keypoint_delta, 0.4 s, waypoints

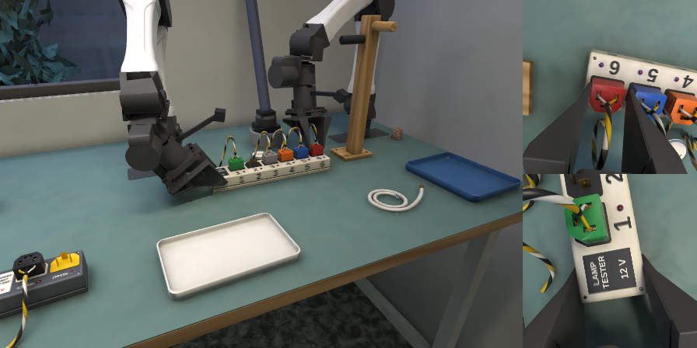R -98 326 650, 52 83 20, 37 -1 -93, 60. L 133 294 749, 7 97 -23, -92 -3 -38, 37. Camera 1156, 0 45 89, 100 1 0

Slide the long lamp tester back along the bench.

R500500500504500491497500510 L488454489494499496494502496
